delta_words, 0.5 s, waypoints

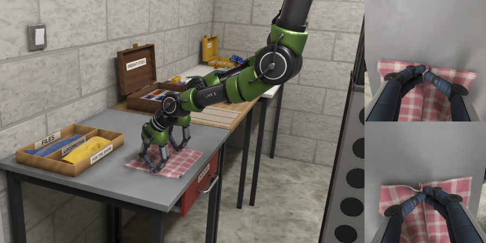R 11 562 1338, 1 100 0, 92 -1 -39, 0, tips 0 -8 145, 12 5 147, -12 5 147. L -65 563 1152, 0 100 0, -94 1 35, 0, tips 0 6 142, 12 -8 145, -12 -8 145. Base. Camera 1381, 2 33 94, 100 -5 0

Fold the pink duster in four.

R right 2 up 16 tipaway 0t500519490i500487494m500485493 L right 1 up 18 near 1 tipaway 0t500491496i500509496m500509496 B500500500
